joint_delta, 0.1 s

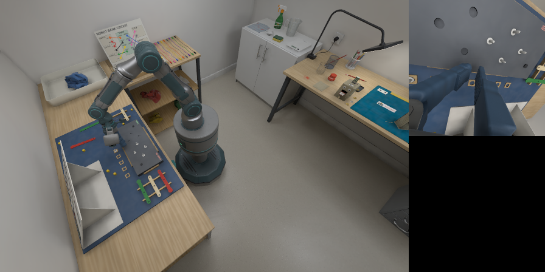R joints 12 18 109 21 58 -23, 507 -23 910, 0 30 -95, 0 95 30, 13. Torso joints 48. Base. Camera 399 710 1778, -31 -47 -83, -82 58 -2

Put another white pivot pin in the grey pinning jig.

R509555426495518499500
